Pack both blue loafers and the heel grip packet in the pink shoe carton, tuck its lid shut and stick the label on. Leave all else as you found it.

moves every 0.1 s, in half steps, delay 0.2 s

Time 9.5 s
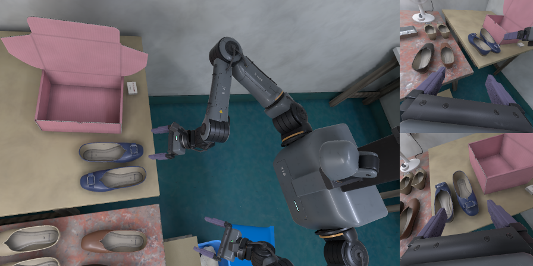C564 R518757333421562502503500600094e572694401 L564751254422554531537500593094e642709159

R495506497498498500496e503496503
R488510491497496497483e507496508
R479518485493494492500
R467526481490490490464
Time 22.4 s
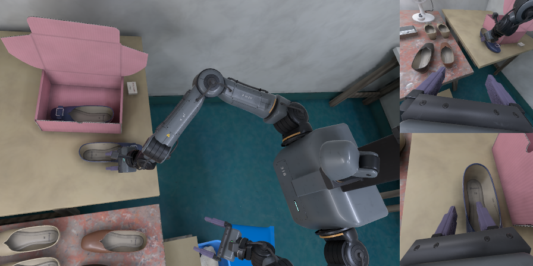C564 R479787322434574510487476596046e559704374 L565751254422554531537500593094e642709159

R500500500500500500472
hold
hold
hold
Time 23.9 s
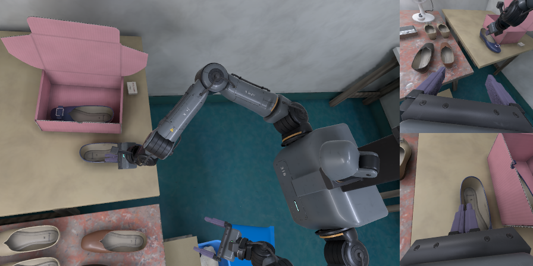C564 R479770323434574509487476596000e561695376 L565751254422554531537500593094e642709159

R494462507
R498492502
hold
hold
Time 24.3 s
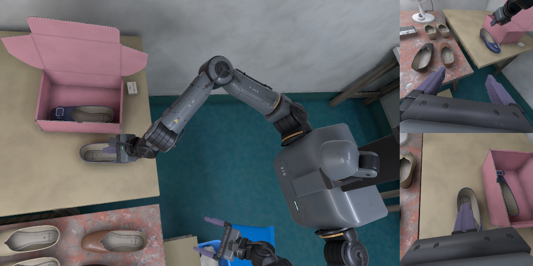C564 R477761324434574510487476596000e562691378 L565751254422554531537500593094e642709159

hold
R500502500500500500523
R502504498500500500540
R507516495500500500540
R512530492500500500540
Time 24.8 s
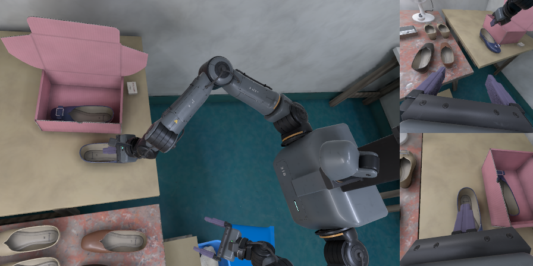C564 R478761324434574510487476596000e562691378 L565751254422554531537500593094e642709159

R518542492500500500537
R521546490
R521548490500498500500
R517546489
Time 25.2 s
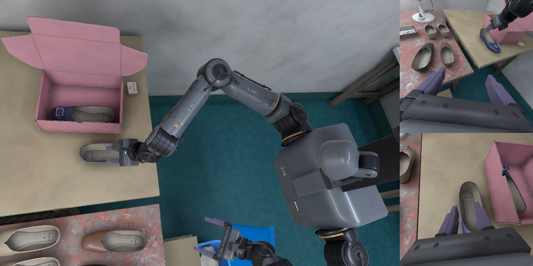C564 R481768322434574510487476596045e561694377 L565751254422554531537500593094e642709159

R508546493
R499544496
R490542500
R484538500
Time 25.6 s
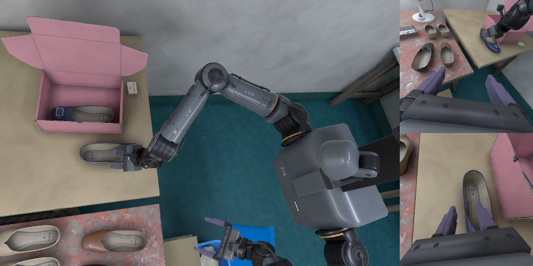C564 R483778321434574509486476596046e560699377 L565751254422554531537500593094e642709159

R483528502
R489516502
R496508501
hold
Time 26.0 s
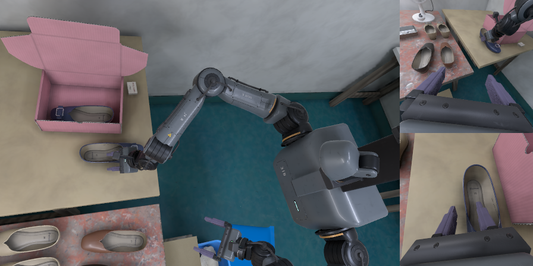C564 R480786321434574509486476596046e559704374 L565751254422554531537500593094e642709159

hold
R500500500500500500460
R500500500500500500460
R500500500500500500460
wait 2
R500500500500500500462
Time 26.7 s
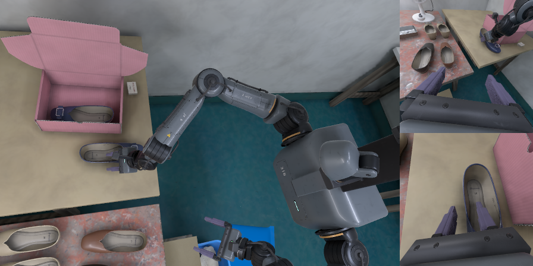C564 R480786321434574509486476596045e559704374 L565751254422554531537500593094e642709159

hold
hold
hold
hold
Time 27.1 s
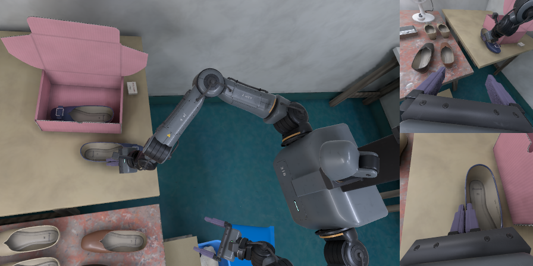C564 R480786321434574509486476596006e559704374 L565751254422554531537500593094e642709159

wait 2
R500494500
R500484500
R498464502e503478503
R497446503e505470505
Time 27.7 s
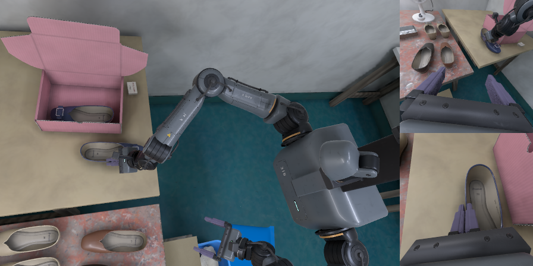C564 R480785321434574509486476596006e559703375 L565751254422554531537500593094e642709159

R497430505e507466508
R496420507e508460508
R492414510
R488414518
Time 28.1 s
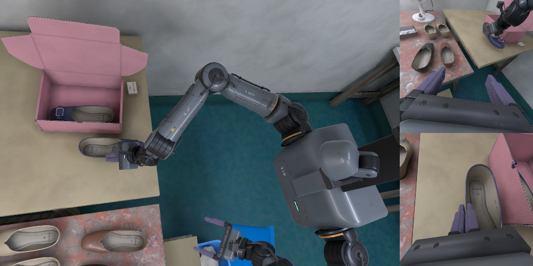C564 R480773322434574509486476596006e560698376 L565751254422554531537500593094e642709159

R481426533500502500500
R471440547
R464462560502502500500
R458482569502504500500
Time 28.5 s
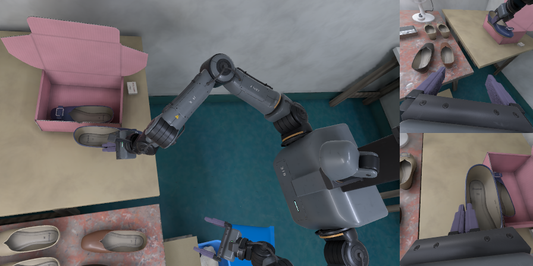C564 R476756327434575509487476596006e563690380 L565751253422554531537500593094e642709159

R455494574
R454498578500504500500
R451498581e506504518
R448498585500504502500e503504513
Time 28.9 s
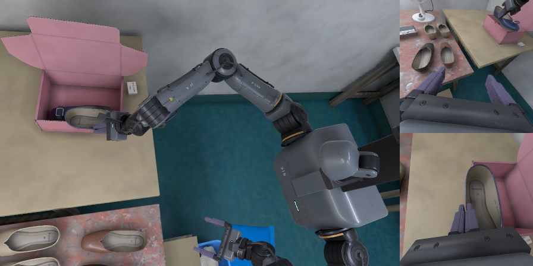C564 R467752343434575511488476596006e565690385 L565751253422554531537500593094e642709159

R451498583502504502500e500510508
R454500580502504500500e498510500
R454502578500504500500e493510492
R455504576
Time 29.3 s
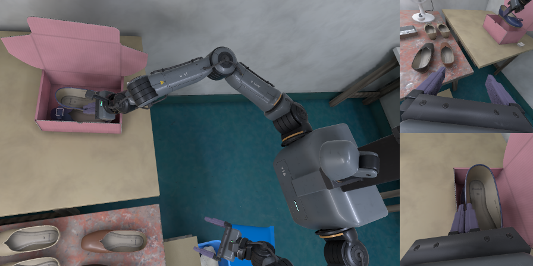C564 R454752364434574513492476597006e565692388 L565751254422554531537500593094e642709159

R458508571502502500500
R464508560502504500500
R475506539
R485504523
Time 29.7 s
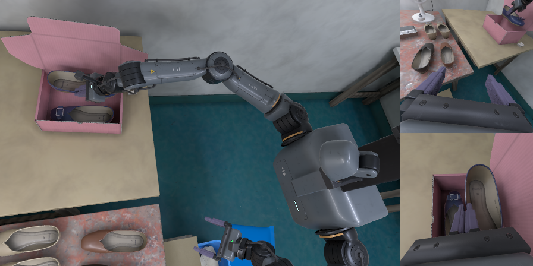C564 R445754379435574514494476597006e563696384 L565751254422554531537500593094e642709159

R494500511
hold
hold
hold
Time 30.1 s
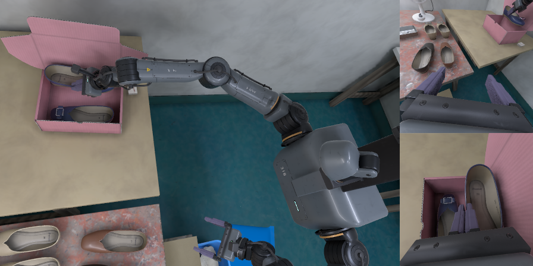C564 R443754382435574515494476597006e562697382 L565751254422554531537500593094e642709159

R498514502
R500530502
R502550502
R499562504
R499572506
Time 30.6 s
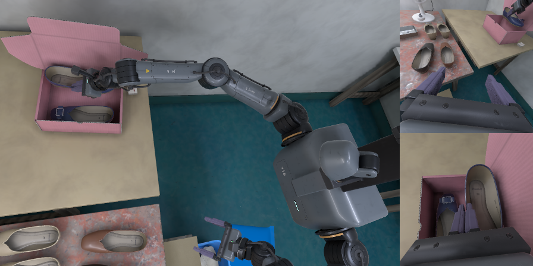C564 R443759383435574515494476597006e562700383 L565751254422554531537500593094e642709159

R501574506
R501570506
R501560506
R499544504
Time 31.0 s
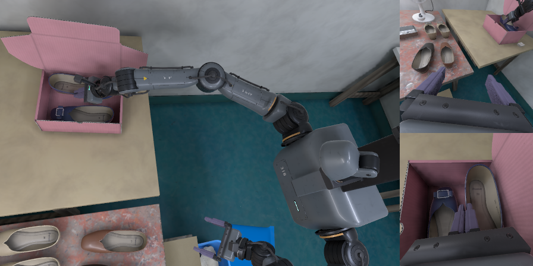C564 R443773384435574515494476597006e561707382 L565751253422554531537500593094e642709159

R500530502
R500518500
R500512500500500500513
hold
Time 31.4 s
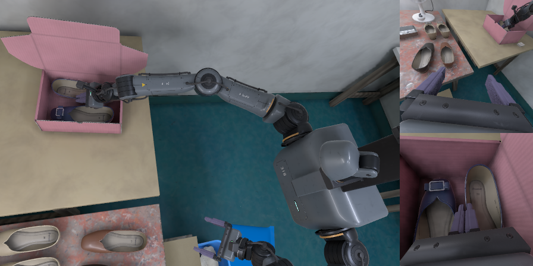C564 R443784385435574515494476597006e560713381 L565751254422554531537500593094e642709159

hold
hold
hold
R500502500
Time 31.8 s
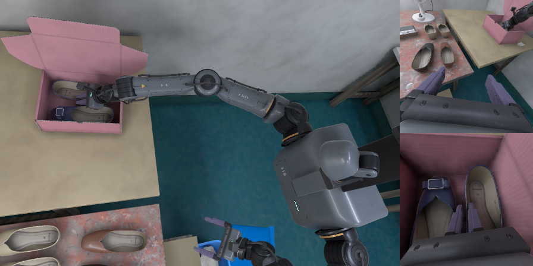C564 R443785385435574514494476597019e560714381 L565751254422554531537500593094e642709159

hold
hold
hold
R504492501
R506484499
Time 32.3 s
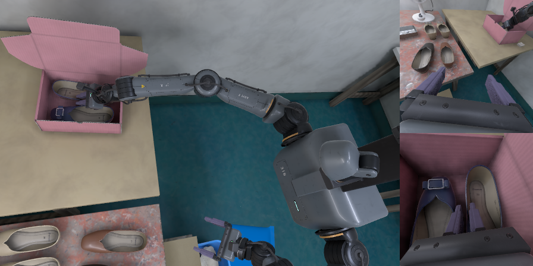C564 R443786385435574515494476597019e560714381 L565751254422554531537500593094e642709159

R513468497
R517452496
R518436494
R518428492498500500500
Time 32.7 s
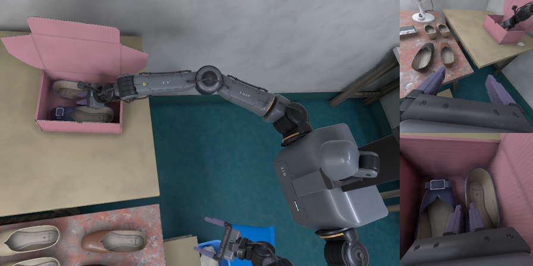C564 R445780384435574515494476597019e562709386 L565751253422554531537500593094e642709159

R515424487494500501500
R514424483493500503505e516460522
R521436470491500502500e514462520
R528454455487500501513
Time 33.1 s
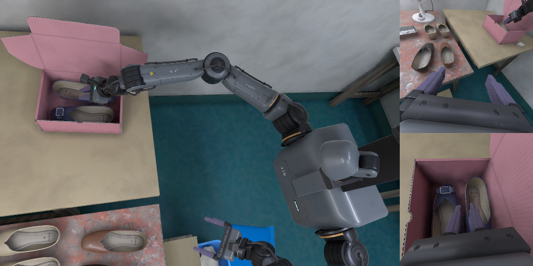C564 R448766382434574513494478597019e565702392 L565751254422554532537500593094e642709159

R536478438485498503500
R544500430485498505507
R545514428485500505500
R541522433485500503500
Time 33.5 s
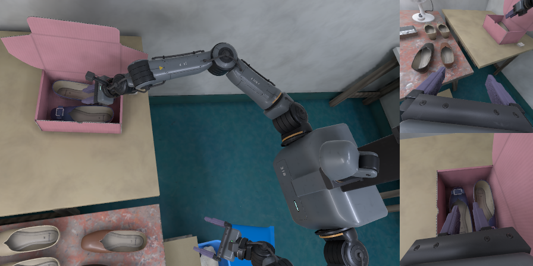C564 R456756370432573505494488599038e571697399 L564751254422554532537500593094e642709159

R535524442487498503500
R528526455491500504500
R519522471494500501500
R508514483496498499503
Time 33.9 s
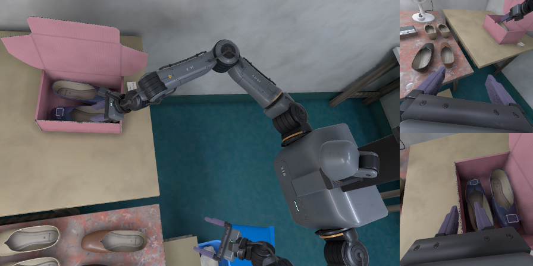C564 R464760357430571498494498600038e572700403 L565751254422554531537500593094e642709159

R504506493
R500502498500500500500
hold
hold
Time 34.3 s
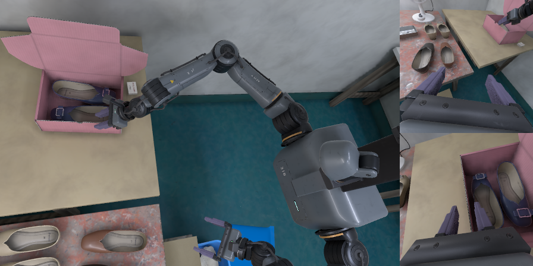C564 R466763353430571496494500600041e572701403 L565751254422554531537500593094e642709159

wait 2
R496506501
R489512502
R482522500
R473528500
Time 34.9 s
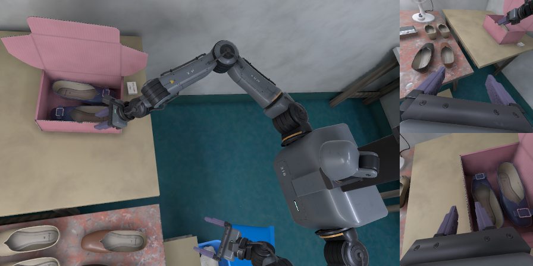C564 R466764353430571496494500600041e572701403 L565751254422554531537500593094e642709159

R469532501e483510476
R471530500e485508476
R478522499e488508481
R486514499
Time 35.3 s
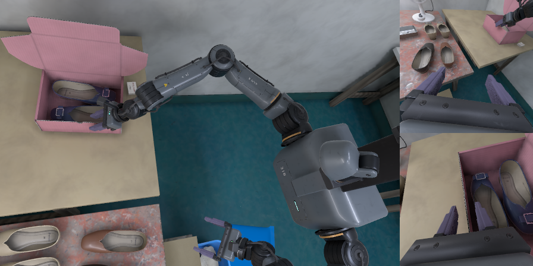C564 R460770354430571496494500600041e568703397 L565751254422554531537500593094e642709159

R494506501
hold
hold
R500500500500500500460
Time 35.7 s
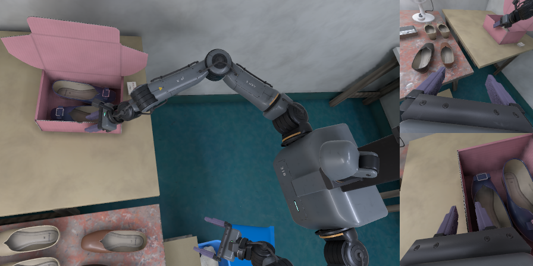C564 R457773354430571496494500600041e567704396 L565751254422554531537500593094e642709159

hold
hold
hold
hold
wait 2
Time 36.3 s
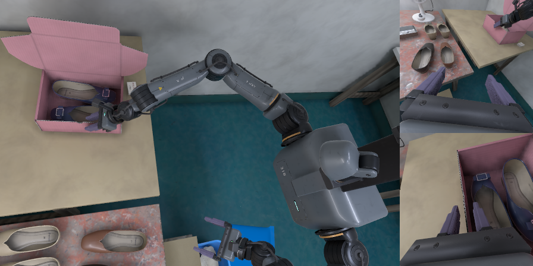C564 R457773354430571496494500600018e567704396 L565751254422554531537500593094e642709159

hold
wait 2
R501500494
R503500486
R510500475500496500500
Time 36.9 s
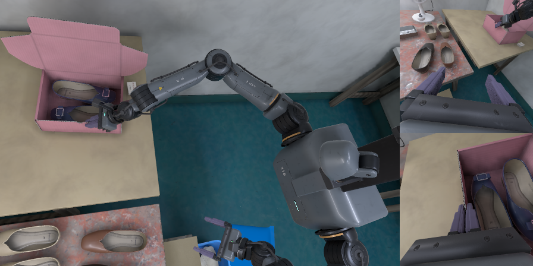C564 R457773354430571496494500600007e567704396 L565751254422554531537500593094e642709159

R517500469500492500500
R527500471498484500500
R537500473498476500500
R545500481498470500500
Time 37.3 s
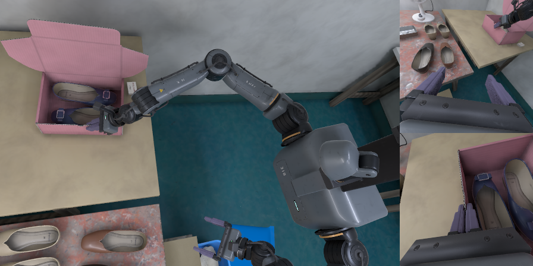C564 R459773350430571495492499600007e567704396 L564751254422554531537500593094e642709159

R550500488498466500500
R549500492498464500500
R546500496500464500500
R542500497500464500500
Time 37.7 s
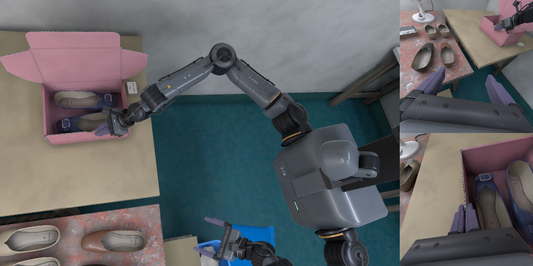C564 R468773346432571480471500596007e573704404 L565751254422554532537500593094e642709159

R539500498498466500500
R538500502498466500500
R538500504500464500500
R536500506500462500500e522496521
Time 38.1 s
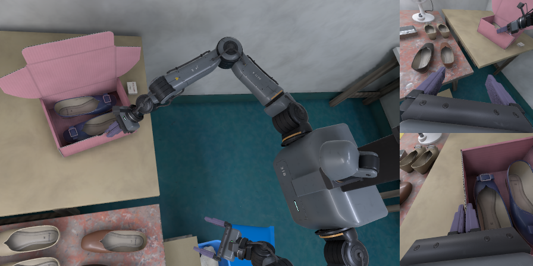C564 R479773345441571461445500584007e581706414 L565751254422554532537500593094e642709159

R533500507498462498500e517494516
R530500511500464498500e510494508
R528500512500464500500e508498508
R524500511498464500500
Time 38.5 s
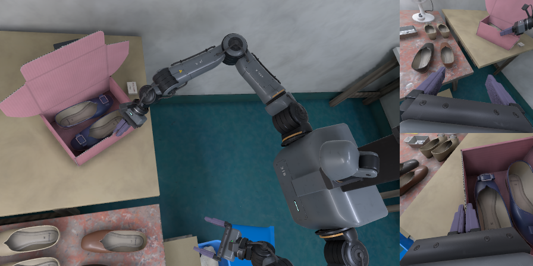C564 R486773347451571449427500569007e584705417 L565751254422554531537500593094e642709159

R519500515500466500500
R519502515500466500500
R519502516500464498500
R515502518500460498500
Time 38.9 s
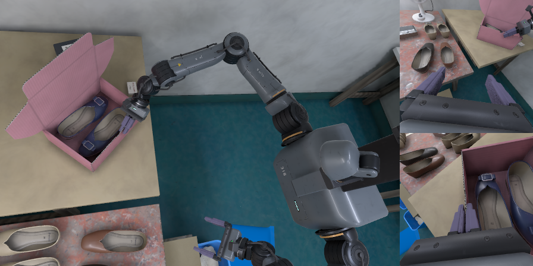C564 R491773350466570438412499548007e586705418 L565751254422554531537500593094e642709159

R512502521500462498500
R507502522500462498500
R503502523502464498500
R502502519502466498500
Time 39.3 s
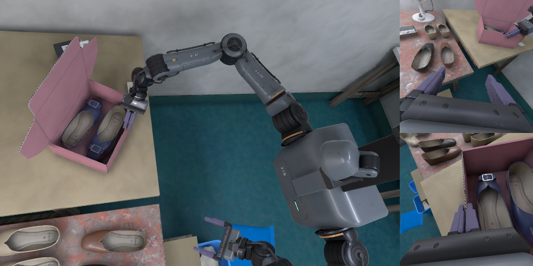C564 R494773355486570430402500520007e580702413 L565751254422554531537500593094e642709159

R500502516500472498500
R502502511500478500500
R503502507502484500525
R502502502
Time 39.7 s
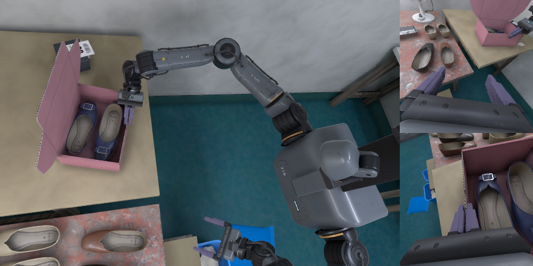C564 R494773359499570429400500501007e574700406 L564751254422554531537500593094e642709159

hold
hold
R500502500500498498500
R500500500
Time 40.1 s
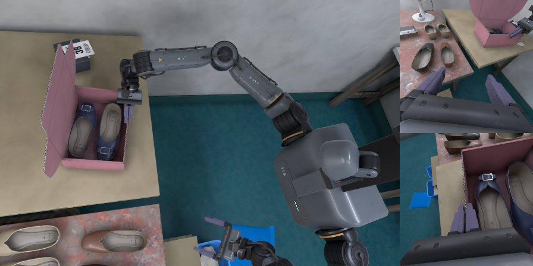C564 R494773360503571429400499494018e572700403 L565751254422554531537500593094e642709159

hold
hold
hold
R499492504
R500482508
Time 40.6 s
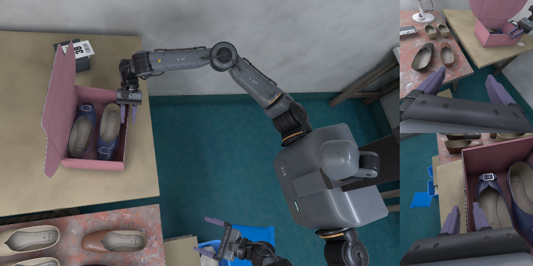C564 R494773360504571429400500494032e572700402 L565751254422554531537500593094e642709159

R498466516
R499454522
R499446524500502500500
R500448520500506500505
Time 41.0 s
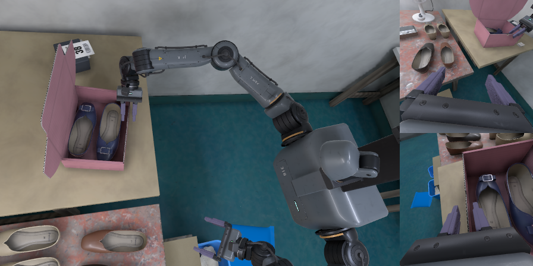C564 R494767363504571429400500494032e573696402 L565751254422554531537500593094e642709159

R503458513498514502500
R506470501498522502511e537506547 L500500500
R510482494498528502500e546526559 L500500500
R509488488495530503511e554538563 L497498497
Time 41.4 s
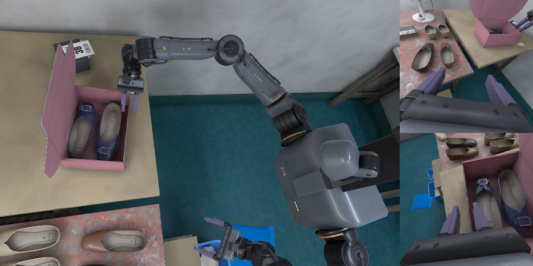C564 R494757366498570428400499502032e578693409 L564751254422554532537500593094e642709159

R509490486495532503500 L491496496500498500500
R509492486495532503506 L483494494
R507490485495534505500 L475492492500496500500
R509490486495536503505 L470492489
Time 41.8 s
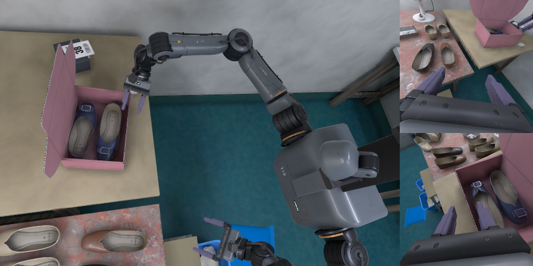C564 R496755364482568429403498523048e587699419 L564750253422554531537500593094e641709159

R511492486495534503500 L462488485498496498500
R509494486495532503506 L457486482498494498500
R509492486495534505500 L452484483500492500500
R511492488495536505506 L451484481500492500500
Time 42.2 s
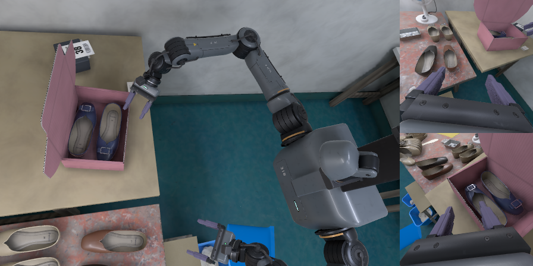C564 R499753361462565434412496547059e599706428 L557748251422555529534500594094e639708160

R513492488495534503500 L451484481500492500500
R511494488495532503505 L451482483500494498500e479486512
R509492488497532503500 L449482482498494498500e479482514
R511492488497532503506 L449484481498492500500e480484514
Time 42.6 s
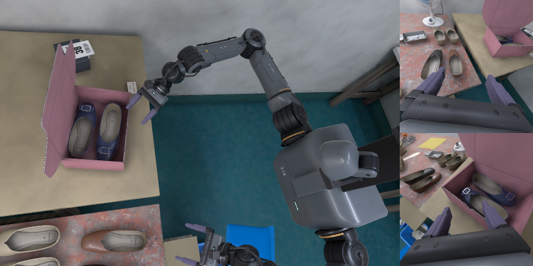C564 R501751358442561446430496571076e608710433 L545745246420556524528499596094e634706163

R512492490495534503500 L453484481500492500500e479492514
R514494491495534503506 L454484484500494500500e479494514
R513492488495534503500 L456484484500494500500
R511494488495532503504 L460488485500494500500
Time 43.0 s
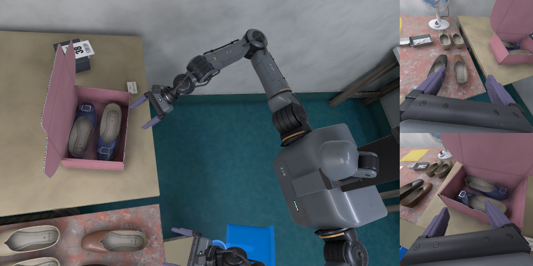C564 R503750356430558459448497586082e609711433 L535741243420557520524500597094e630704166

R510492490497530503500 L468488487500496500500
R510494492498526502500 L477492491500496500500
R507496495498518502500 L483494492
R505498497500510502500 L486496497500498500500
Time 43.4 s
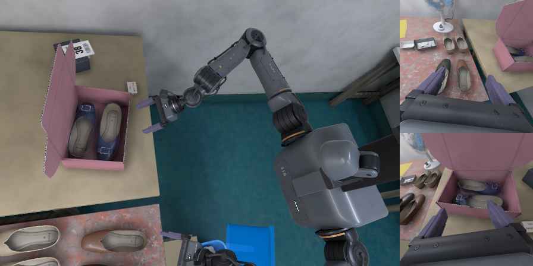C564 R506747353419555478473500596092e604708431 L525738239420557516520500598094e626702169

L492498498
hold
hold
hold
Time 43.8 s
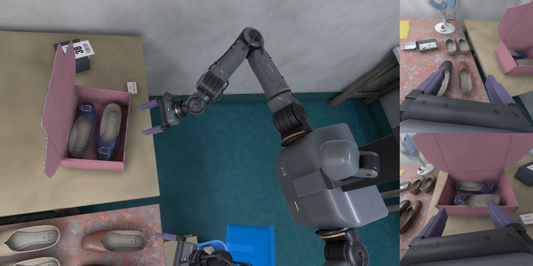C564 R507747352418554483480500598092e602707430 L523737238419557515518500598094e626702169

B502497495
B509488481
B518477464
L492498510500500500500 B524468450
